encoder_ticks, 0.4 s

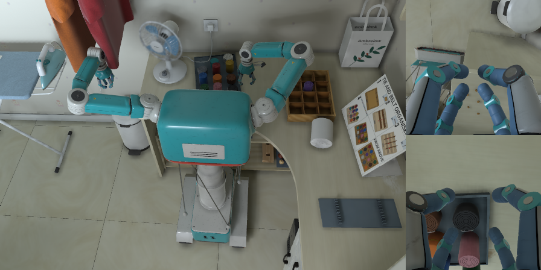R joints 109 60 -96 115 -74 72 111, 420 -176 119, 1 1 -100, -78 62 0, 60, tips 0 -36 123, 37 0 123, 0 37 123, -37 0 123. L joints 91 126 -82 114 -70 92 60, 279 558 198, -1 1 -100, 60 80 0, 20, tips 0 17 123, 17 0 123, 0 -17 123, -17 0 123. Torso joints 321. Base. Camera -1026 -188 1621, 57 11 -81, 10 -99 -7
3289,2726,953,3352,1207,2868,3308,60,0,-36,123,37,0,123,0,37,123,-37,0,123,3088,3487,1112,3348,1248,3099,2736,20,0,17,123,17,0,123,0,-17,123,-17,0,123,321,0,0,2048

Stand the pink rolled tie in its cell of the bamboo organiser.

3314,2536,991,3259,1225,2874,3393,60,0,-36,123,37,0,123,0,37,123,-36,0,123,3088,3487,1112,3348,1248,3099,2735,20,0,17,123,17,0,123,0,-16,123,-16,0,123,321,0,0,2048
